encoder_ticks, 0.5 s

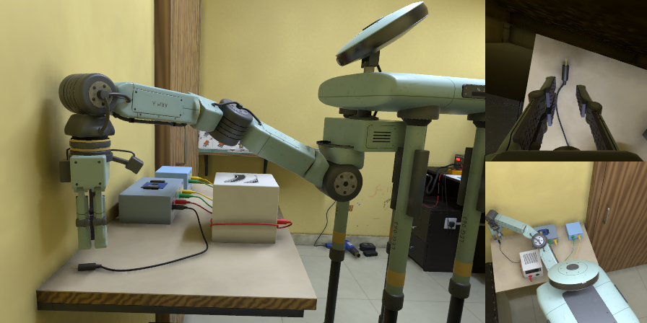R joints 6 117 -108 49 -58 95 -142, 844 207 68, 0 0 -100, 3 -100 0, 30. Torso joints 593. Base. Camera 747 804 307, -28 -95 -17, -96 27 4
2115,3384,817,2606,1389,3133,437,30,593,0,0,2048

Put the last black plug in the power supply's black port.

2137,3351,845,2651,1349,3104,500,23,592,0,0,2048
